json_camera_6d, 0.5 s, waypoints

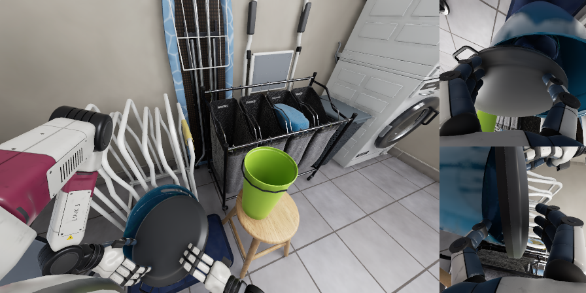R -98 394 527, -83 -25 49, -22 -66 -71, 78, tips 0 -49 145, 23 47 147, 0 47 146, -23 46 147. L -300 402 532, 40 56 72, -63 -41 66, 105, tips 0 65 144, 23 -60 147, 0 -59 147, -23 -64 147. Camera 1129, 0 -74 -67
{"right": {"position": [-0.098, 0.394, 0.527], "rotation": [-0.505, 0.704, -0.499, -0.220, -0.664, -0.714], "gripper": 0.078, "thumb": [0.000, -0.049, 0.145], "index": [0.023, 0.047, 0.147], "middle": [0.000, 0.047, 0.146], "ring": [-0.023, 0.046, 0.147]}, "left": {"position": [-0.300, 0.402, 0.532], "rotation": [-0.669, 0.719, -0.190, -0.627, -0.409, 0.663], "gripper": 0.105, "thumb": [0.000, 0.065, 0.144], "index": [0.023, -0.060, 0.147], "middle": [0.000, -0.059, 0.147], "ring": [-0.023, -0.064, 0.147]}}

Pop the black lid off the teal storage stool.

{"right": {"position": [-0.098, 0.395, 0.528], "rotation": [-0.504, 0.704, -0.500, -0.222, -0.665, -0.714], "gripper": 0.064, "thumb": [0.000, -0.042, 0.145], "index": [0.023, 0.037, 0.147], "middle": [0.000, 0.037, 0.146], "ring": [-0.023, 0.037, 0.147]}, "left": {"position": [-0.300, 0.404, 0.534], "rotation": [-0.672, 0.715, -0.192, -0.628, -0.413, 0.660], "gripper": 0.103, "thumb": [0.000, 0.062, 0.144], "index": [0.023, -0.060, 0.146], "middle": [0.000, -0.056, 0.148], "ring": [-0.023, -0.064, 0.147]}}
